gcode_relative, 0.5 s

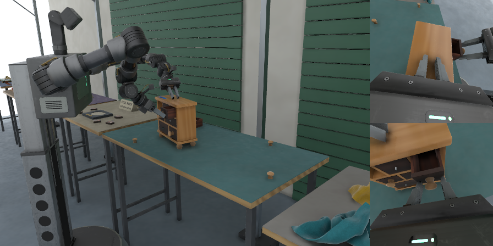R 507 -22 194, 70 30 -65, 40 -92 0, 44. L 590 104 257, 26 -73 -63, -95 -33 -1, 19. Base. Camera 528 -1537 574, 6 96 -27, 100 -8 -3

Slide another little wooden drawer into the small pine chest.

T1 G91 G1 X42.1 Y19.0 Z-3.3
